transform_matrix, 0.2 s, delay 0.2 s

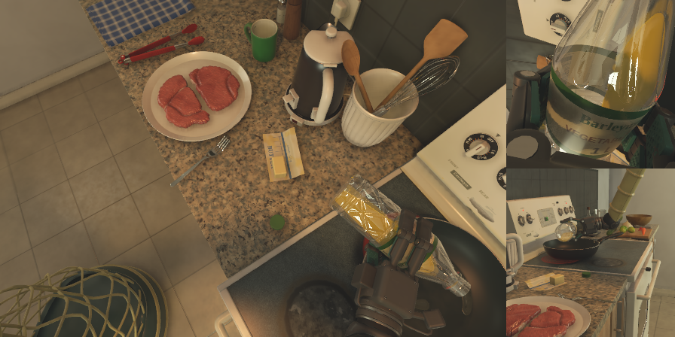R 511 -918 158, 95 -24 -18, -15 16 -98, 75. Camera 367 -698 664, 37 12 -92, 23 -97 -3
matrix: -0.262 -0.146 0.954 0.511 -0.957 0.164 -0.237 -0.918 -0.122 -0.976 -0.183 0.158; gripper: 0.075

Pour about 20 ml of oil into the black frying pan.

matrix: -0.261 -0.146 0.954 0.510 -0.958 0.162 -0.238 -0.916 -0.120 -0.976 -0.182 0.159; gripper: 0.069
